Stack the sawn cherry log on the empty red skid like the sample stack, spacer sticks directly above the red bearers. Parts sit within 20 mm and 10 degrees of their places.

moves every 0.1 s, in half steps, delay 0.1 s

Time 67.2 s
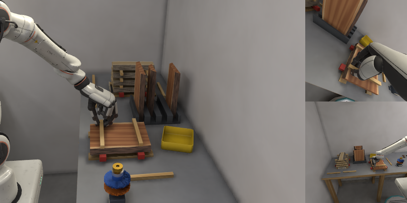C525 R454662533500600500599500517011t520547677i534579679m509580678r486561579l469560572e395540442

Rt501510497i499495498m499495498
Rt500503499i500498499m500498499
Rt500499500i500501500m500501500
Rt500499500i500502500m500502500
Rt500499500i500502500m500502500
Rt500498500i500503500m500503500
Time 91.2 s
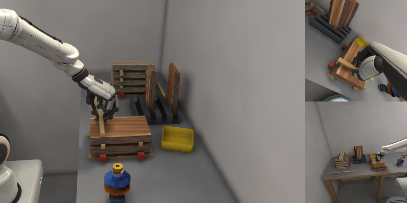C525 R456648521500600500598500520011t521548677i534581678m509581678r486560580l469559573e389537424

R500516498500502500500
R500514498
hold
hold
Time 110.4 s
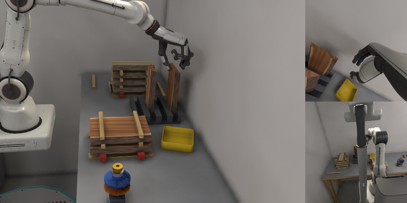C525 R530601564522597505595477520036t521538677i533595678m509595678r486557594l469556584e383539533

B510558500
B509553500
B508545500
B506532500
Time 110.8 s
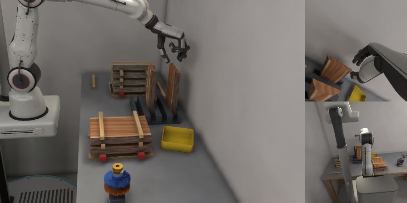C525 R529601590522597505595477520036t521538677i533595678m509595678r486557594l469556584e382539558

B503519500
hold
hold
hold
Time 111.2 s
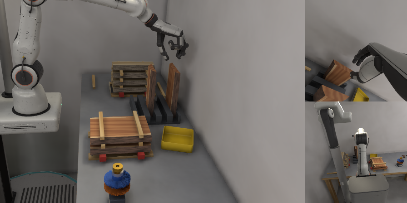C525 R528601596523597504595477520036t521538677i533595678m509595678r486557594l469556584e382539568

hold
hold
hold
hold
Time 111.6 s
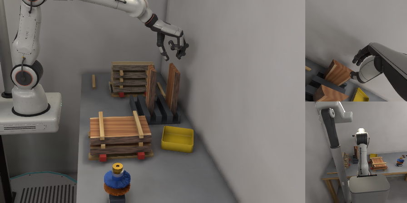C525 R528601596522597505595477520036t521538677i533595678m509595678r486557594l469556584e382539567

R498484498
R498470500
R500478510
R504500520
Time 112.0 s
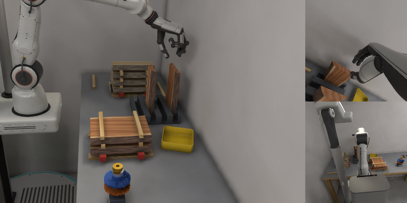C525 R528597596523597505595477520036t521538677i533595678m509595678r486557594l469556584e382538567

R509534523
R512556518
R511554512500500500500
R508534507
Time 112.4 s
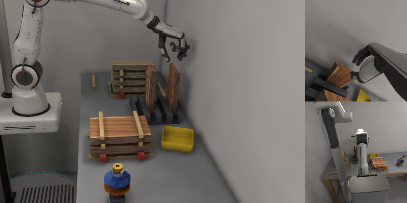C525 R531606601522597505595478520036t521538677i533595678m509595678r486557594l469556584e385539569

R502516502
hold
hold
hold
hold
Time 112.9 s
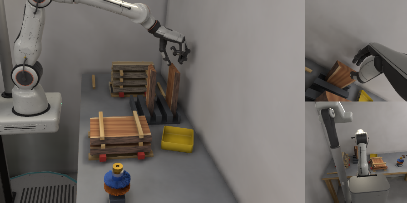C525 R532609601522597505595477520036t521538677i533595678m509595678r486557594l469556584e387540569

R500510498t500505500i500495500m500495500
R502522498
R500528498500500502500t500502500i500499500m500499500
R500526498t501505499i500497499m500498499r500501498l501500499
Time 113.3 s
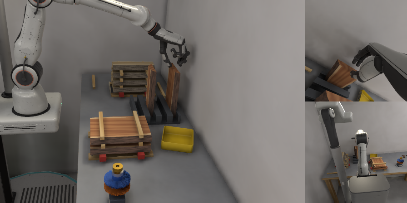C525 R532612601522597505595477520027t521542677i533591678m509591678r486557594l469556584e387540569

R498524498t500501500i500499500m500499500r500501500l501500500
R498526498t500503500i500497500m500498500r500500499
R498524498t500505498i500497499m500497499r500500497l500500497
R498524498t500499500i500501500m500500501r499500500l500500501
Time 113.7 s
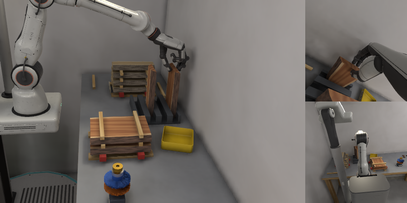C525 R532618601521598505595478520024t521544677i533589678m509590678r486557593l470556584e389540569

R498522498i500502500m500501500r500500501
R498520498m500501501r500500502
R498512498
hold
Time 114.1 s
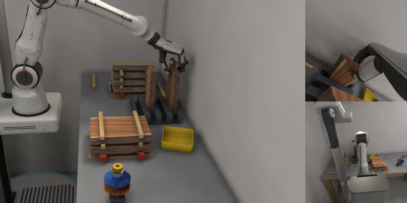C525 R532623601521598505595478520026t521543676i533590678m509590678r486557594l470556585e390541569

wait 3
Rt500503500i500498500m500497500
Rt500505500i500496500m500494500
Ri500496500
Rt500499500i500495500m500499499
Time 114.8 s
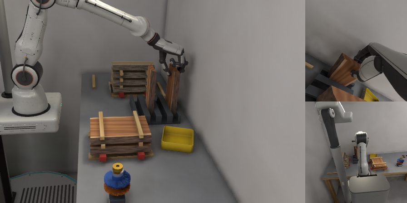C525 R532623601521598505595478520022t521545677i533588678m509587678r486557594l470556585e390541569

Rt500501500i501500500m500498499
Rt501515496i499494498m499492497r500500498l500500498
Rt503531489i498488495m499485494r500500496l501500496
Rt505540483i497482493m499480491r500500496
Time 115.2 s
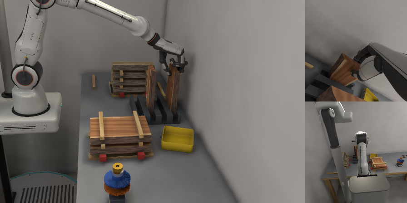C525 R532623601521598505595478520018t521546677i534586678m509585678r486557593l470556584e390541569

R498494498t504538484r500500496l501501496
R498480498r500500496l501501496
R500460498r500500496
R500430498r500501496l500501497
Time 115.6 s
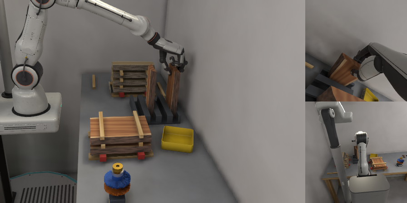C525 R532622601521598505596478520016t522548676i534585677m510585678r486557587l470557579e390541569

R499412496r500501496l500501497
R502402481
R507408459r499501496l500501497
R514430431
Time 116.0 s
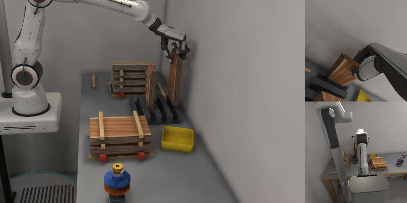C525 R533604598522598505595478520016t522548676i534585677m510585678r487558583l470558575e387540569

R519452408
R522462395r500502499l500501498
R517466392500500500500
R498472396498500509500
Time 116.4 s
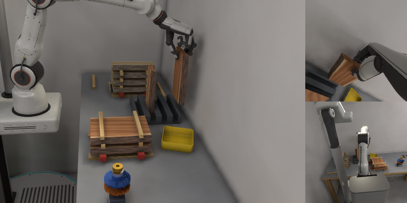C525 R537595582521598505596478520016t522548676i534585677m510585678r486559580l469559573e390540566

R477482405495500522500r499502499
R458494421492500530500
R445502438492500537500
R439508448490500539500
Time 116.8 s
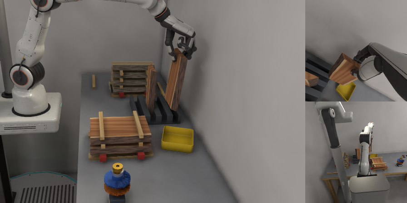C525 R531592559505600502598495521016t522548676i534585677m510585678r485561579l469560572e395542561

R438508450490500539500
R438510450491500541500
R439512448491500541500
R440514450491500541500
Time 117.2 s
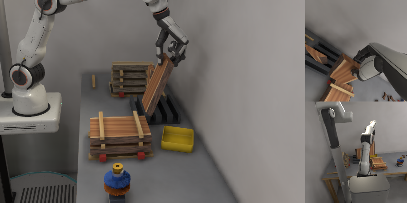C525 R516595548477597495595523520016t522548676i534585677m510584678r485561579l469560572e400544559

R438516450491500541500
R438522450491500543500
R437526448489500543500
R437532446489500543500
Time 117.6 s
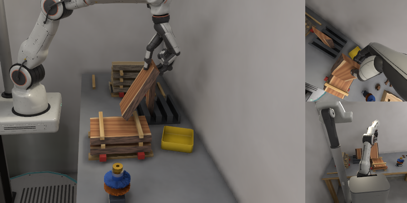C525 R502599536451587490585550518016t522547676i534584677m510584677r485561579l469560572e407548555

R438532450491500543500
R441536454491500541500
R448534460492500537500
R459526470492500528500
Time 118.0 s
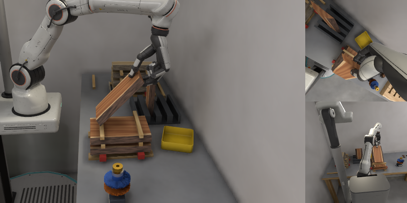C525 R488605525430570486568571514016t522547676i534584677m510584677r485561579l469560572e413552552

R471518480494500520500
R484508491497498513500
Rt504539484m498483493
hold
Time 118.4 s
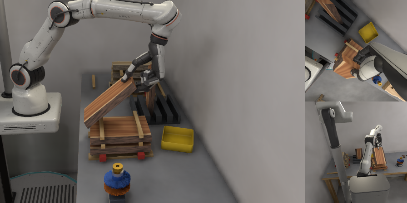C525 R483608521423562484560579513016t522547676i534584677m510584677r485561579l469560572e415554550

hold
hold
R497498503499500504500
R498504502
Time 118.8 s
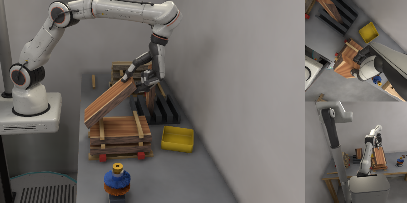C525 R483608521423561484560579513016t522547677i534584677m509584677r485561579l469560572e416554550

R502516502498502502500
R504528501
R507534503498502502500
R511538504498502502500
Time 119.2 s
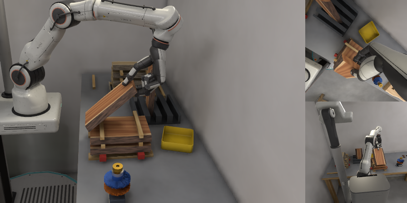C525 R484613521422561484559580512016t522547677i534584677m509584677r485561579l469560572e417555550

R520538506500502502500
R524540507
R528540506
R526542507
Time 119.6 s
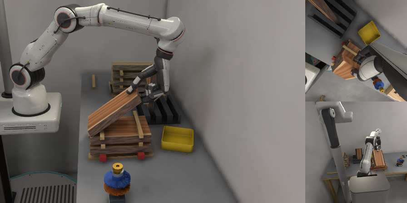C525 R489622522421560485559580511016t521548676i534585677m509585678r485561579l469560572e421558550

R524544507
R522546507
R522548505t504536485i496481493m499480490
R517542504
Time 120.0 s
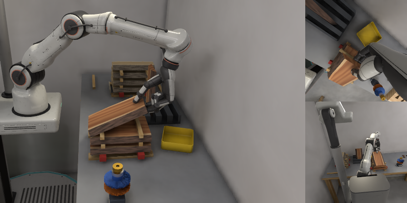C525 R495632523421559485558581511015t521551675i534587678m509587680r485561579l469560572e427564549

R513534503t504533486i496478491m499477488
R507522503
Rt504531488i496475491m498475487
hold
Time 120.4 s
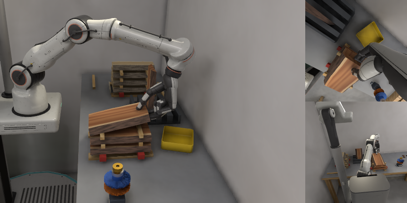C525 R498639524420558485557582511015t522553674i534590679m511589681r485561579l469560572e431568549

hold
R500504500500500492500t502515495i498487496m498486494
R500512500t500501500i501500500m501500500
R500514500t500499500i500501500m500501500
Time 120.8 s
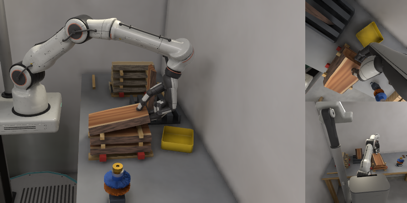C525 R498640524421559485558581511016t521553674i534591679m510590681r485561579l469560572e431568549

R500514500t500498500i500501499m501501499
R500512500t500498500i499500499m500500499
R498514500501500496500t500498500i499501499m500501499
R500514500t500489501i499505499m499508498r500498505l501498505
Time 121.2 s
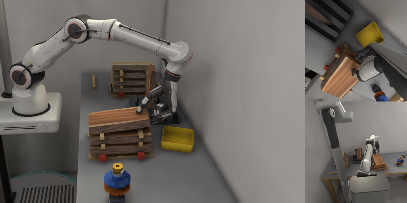C525 R498644524422560485559580511023t521550675i534595679m511593681r485561579l469560572e431567549

R502512502t500484502i499505499m498508497l500498504
R509508504t500487502i500504499m498506497r500497510l501497508
R515504505t500495501i500500499m499500498r500499506l500499505
R520502506i500499499r500500505l500501504
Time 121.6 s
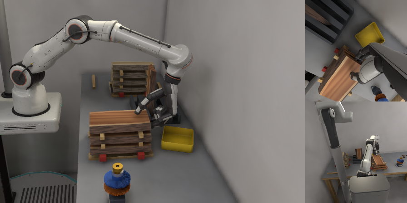C525 R500646524422561485560579511044t521535676i534601678m509600678r486558587l469557579e431568549

R522500505i500498499m500498500r500500503l501500502
R522498505i500498500r500500503l501500502
R517496504i500498500m499497500
R509498502i500498500m500499500r500499502l500499502
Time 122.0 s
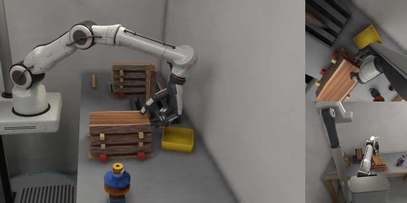C525 R505647525422561485560579511042t521535677i534599677m509598677r486558592l469557582e435573549

Ri500498500
hold
Rl501500501
R498494502t500502500m500498500l501500501
R506482499t500505500i500497500m500496500
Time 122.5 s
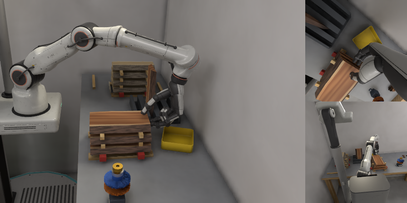C525 R506647525422561485560579511040t521535677i534597677m509598677r486557593l469556584e437575549

R514466499
R514444507502500498500i500497500m500496500
R507426521501500496500t500502499i500501500m500499500
R487428542500500492500t501510498i499496500m500496499r500501497l500500498
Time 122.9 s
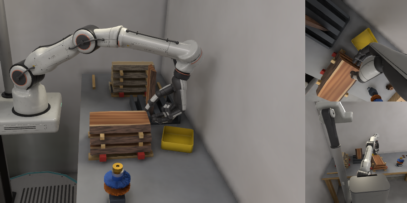C525 R509640526423562485561579512032t521540677i534594678m509593677r486557593l470556584e438577548

R467442563502500489500t500499500i500501500m500501500r500500501l501500500
R451446576504500489500t500506499i500497499m500497499r500500499l501500499
R449446583503500487500t499495501i501500500m500501501r500500502l500500501
R449446583503500485500t500503500i500498500m500498500r500500499l500500499
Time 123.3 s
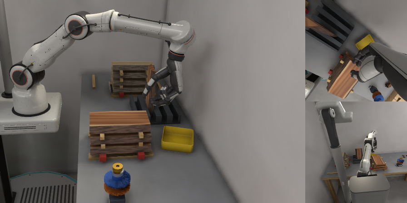C525 R503627538427567486566574513027t522544676i533593677m509592677r486557593l470556584e427563554

R445444586503500485500t501508498i499496500m500496499r500500496l500500497
R445446586503502487500t500497501i500500501m500501501r500500501l500500501
R445452586503502487500m500502501r500500502
R442456591503500487500
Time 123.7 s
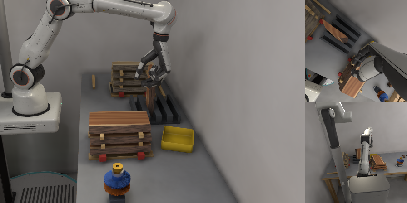C525 R492616556435575487574566514019t522549675i533590677m509589677r486557591l470556582e408548562

R442464589503500487500m500501500
R442470592505500485500l501500500
R441476593505500485500
R439482593505500485500
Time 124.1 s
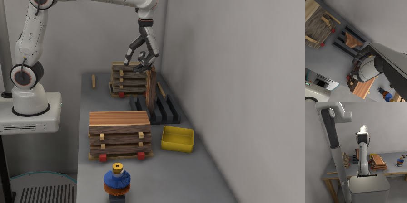C525 R481609576444582488581557515030t521541677i534592678m509592678r486557594l469556585e389540567

R439490593505500485500
R439496593505500485500
R439502593505500487500
R439508593505500487500
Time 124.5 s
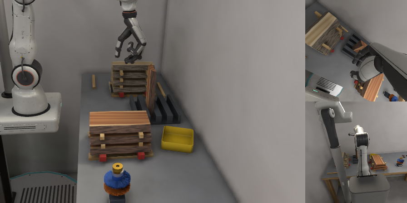C525 R468607597454588490587547517030t521541677i534592678m509592678r486557594l470556585e371537567

R440514591505502485500
R440518591505502485500
R440518591505500485500
R441520593505500487500
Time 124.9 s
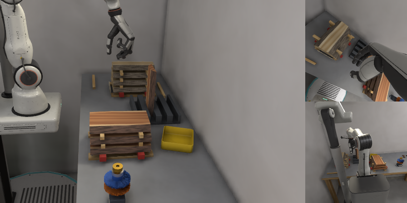C525 R456610618465593492592536518030t521541677i534592678m509592678r486557594l470556585e359537562

R440520591505500487500
R440520591505500487500
R440520591505500485500
R442520591505500485500
